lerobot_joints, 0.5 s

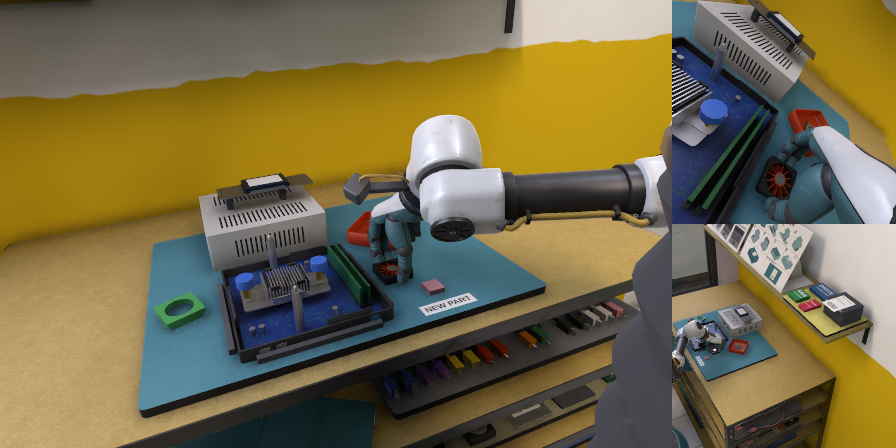R joints -19 25 107 -11 -70 68, 322 -423 26, 0 0 -100, 58 -81 0, 43, tips 15 16 124, 24 74 125, 6 75 125, -10 42 56, -22 41 52. Torso joints 455. Base. Camera 233 118 356, 28 -86 -42, -96 -27 -7
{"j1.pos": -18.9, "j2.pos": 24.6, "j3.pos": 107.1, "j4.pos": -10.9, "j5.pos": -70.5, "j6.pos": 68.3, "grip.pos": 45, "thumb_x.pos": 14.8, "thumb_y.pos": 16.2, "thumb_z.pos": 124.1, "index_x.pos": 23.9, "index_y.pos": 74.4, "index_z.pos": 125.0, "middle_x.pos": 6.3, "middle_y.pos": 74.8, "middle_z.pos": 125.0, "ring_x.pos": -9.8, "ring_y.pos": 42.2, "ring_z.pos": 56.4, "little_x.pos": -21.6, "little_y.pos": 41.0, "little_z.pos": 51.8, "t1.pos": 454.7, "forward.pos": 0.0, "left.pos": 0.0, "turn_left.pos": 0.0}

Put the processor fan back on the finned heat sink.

{"j1.pos": -16.1, "j2.pos": 24.7, "j3.pos": 112.0, "j4.pos": -9.8, "j5.pos": -77.5, "j6.pos": 65.8, "grip.pos": 30, "thumb_x.pos": 15.9, "thumb_y.pos": 29.7, "thumb_z.pos": 122.2, "index_x.pos": 23.5, "index_y.pos": 67.8, "index_z.pos": 124.0, "middle_x.pos": 6.1, "middle_y.pos": 69.1, "middle_z.pos": 123.8, "ring_x.pos": -9.9, "ring_y.pos": 42.7, "ring_z.pos": 55.4, "little_x.pos": -21.4, "little_y.pos": 41.3, "little_z.pos": 51.5, "t1.pos": 454.7, "forward.pos": -0.1, "left.pos": 0.0, "turn_left.pos": 0.0}
